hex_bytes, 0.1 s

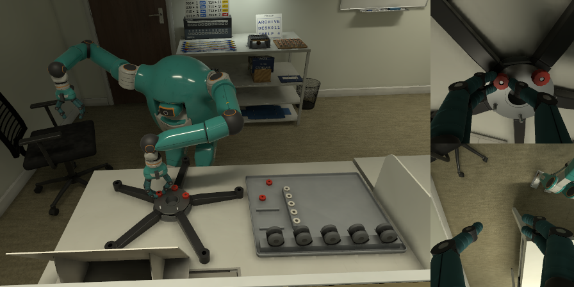R -728 679 1271, 0 100 -1, 100 0 4, 67, tips 0 -43 145, 12 41 147, -12 42 147. L -249 812 850, 0 100 -1, 94 1 35, 17, tips 0 18 144, 12 -17 146, -12 -16 146. Base. Camera 872, -2 56 83, 100 3 0

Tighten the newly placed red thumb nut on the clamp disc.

80080080080080080077B8008008008008008008008008008007FF7F38057FB7F9FC180082C8248007EE8098007E980C800800800
